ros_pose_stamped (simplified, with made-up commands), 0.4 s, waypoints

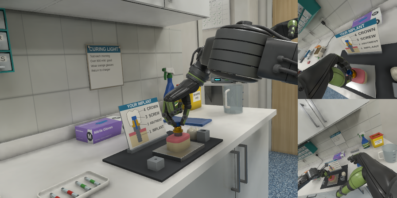R 478 -145 358, 9 89 -45, 99 -11 -2, 96, tips 15 -12 123, 21 106 124, 4 106 125, -13 107 122, -28 104 102. L 596 246 107, -1 0 -100, -67 -75 1, 11, tips 15 -35 124, 24 -62 125, 6 -60 124, -10 -40 61, -21 -40 55. Camera 78 753 292, 79 -60 -14, -61 -79 -7
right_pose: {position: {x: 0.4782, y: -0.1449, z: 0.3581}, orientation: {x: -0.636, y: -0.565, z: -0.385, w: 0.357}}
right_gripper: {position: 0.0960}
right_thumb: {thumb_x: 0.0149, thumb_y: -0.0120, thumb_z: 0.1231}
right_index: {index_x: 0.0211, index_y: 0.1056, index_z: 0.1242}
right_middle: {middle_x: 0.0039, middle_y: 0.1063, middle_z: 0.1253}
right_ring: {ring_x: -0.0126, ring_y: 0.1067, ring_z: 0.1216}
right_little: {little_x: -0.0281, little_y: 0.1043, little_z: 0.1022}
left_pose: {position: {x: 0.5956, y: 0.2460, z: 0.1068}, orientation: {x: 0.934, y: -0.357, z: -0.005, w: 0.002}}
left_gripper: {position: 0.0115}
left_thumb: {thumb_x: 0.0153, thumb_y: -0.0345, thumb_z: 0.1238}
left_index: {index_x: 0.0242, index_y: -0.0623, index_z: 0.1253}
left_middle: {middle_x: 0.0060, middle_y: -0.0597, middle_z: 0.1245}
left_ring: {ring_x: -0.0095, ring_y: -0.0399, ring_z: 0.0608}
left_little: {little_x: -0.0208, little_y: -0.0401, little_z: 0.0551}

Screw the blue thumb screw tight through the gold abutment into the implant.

right_pose: {position: {x: 0.4790, y: -0.1440, z: 0.3576}, orientation: {x: -0.636, y: -0.565, z: -0.385, w: 0.357}}
left_pose: {position: {x: 0.5972, y: 0.2486, z: 0.1075}, orientation: {x: 0.703, y: -0.711, z: -0.001, w: 0.005}}
left_gripper: {position: 0.0000}
left_thumb: {thumb_x: 0.0155, thumb_y: -0.0430, thumb_z: 0.1213}
left_index: {index_x: 0.0228, index_y: -0.0572, index_z: 0.1233}
left_middle: {middle_x: 0.0060, middle_y: -0.0572, middle_z: 0.1236}
left_ring: {ring_x: -0.0095, ring_y: -0.0409, ring_z: 0.0575}
left_little: {little_x: -0.0209, little_y: -0.0403, little_z: 0.0525}
